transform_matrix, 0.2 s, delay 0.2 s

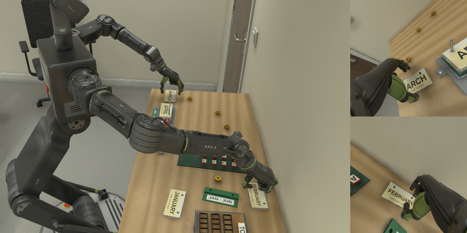R 502 -636 41, 0 0 -100, 87 -49 0, 25, tips 16 19 107, 16 74 108, 6 44 74, -10 40 66, -22 39 59. L 538 125 39, -1 0 -100, -87 49 1, 76, tips 15 -2 124, 24 -92 125, 7 -92 125, -10 -40 66, -21 -39 60. Base. Camera -155 -1224 880, 40 74 -55, 89 -45 3
right matrix: 0.491 0.871 0.002 0.502 0.871 -0.491 0.004 -0.636 0.005 0.000 -1.000 0.041; gripper: 0.025; thumb: 0.016 0.019 0.107; index: 0.016 0.074 0.108; middle: 0.006 0.044 0.074; ring: -0.010 0.040 0.066; little: -0.022 0.039 0.059
left matrix: -0.490 -0.872 -0.009 0.538 -0.872 0.490 0.001 0.125 0.003 0.008 -1.000 0.039; gripper: 0.076; thumb: 0.015 -0.002 0.124; index: 0.024 -0.092 0.125; middle: 0.007 -0.092 0.125; ring: -0.010 -0.040 0.066; little: -0.021 -0.039 0.060
base: 0.000 0.000 0.000

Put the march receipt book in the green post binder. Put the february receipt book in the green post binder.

right matrix: 0.492 0.871 0.003 0.502 0.871 -0.492 0.002 -0.634 0.003 0.002 -1.000 0.037; thumb: 0.016 0.018 0.107; index: 0.017 0.075 0.108; middle: 0.006 0.043 0.074; little: -0.021 0.039 0.059
left index: 0.024 -0.093 0.125; middle: 0.007 -0.093 0.125; ring: -0.010 -0.041 0.065
